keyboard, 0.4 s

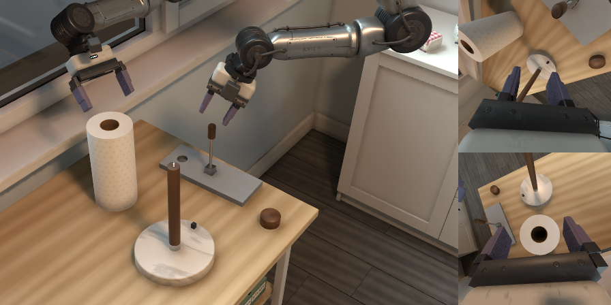R -231 762 1106, 46 71 -54, -76 0 -65, 94. L 7 801 1120, -44 89 -15, 89 42 -18, 48. Base. Camera 1843, 3 63 77, 100 -5 0

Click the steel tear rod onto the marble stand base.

L> d19 f31 w45 i22 q40 j13
